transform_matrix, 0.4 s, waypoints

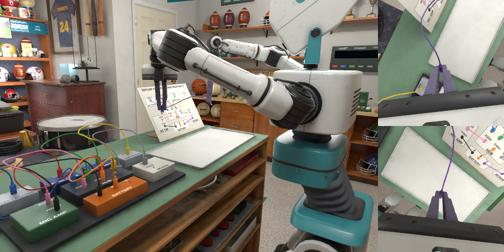R 532 -113 221, 7 3 -100, 53 -85 1, 10. L 561 173 219, 17 -23 -96, -79 -61 0, 11. Base. Camera -145 890 380, 60 -76 -23, -78 -62 1
right matrix: 0.845 0.531 0.066 0.532 0.530 -0.848 0.035 -0.113 0.074 0.005 -0.997 0.221; gripper: 0.010
left matrix: 0.587 -0.792 0.169 0.561 -0.759 -0.611 -0.226 0.173 0.282 0.005 -0.959 0.219; gripper: 0.011
base: 0.000 0.000 0.000

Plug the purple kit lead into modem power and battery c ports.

right matrix: 0.885 0.455 0.097 0.529 0.452 -0.891 0.050 -0.098 0.108 0.000 -0.994 0.227; gripper: 0.000
left matrix: 0.616 -0.759 0.212 0.564 -0.715 -0.652 -0.255 0.176 0.332 0.005 -0.943 0.225; gripper: 0.000
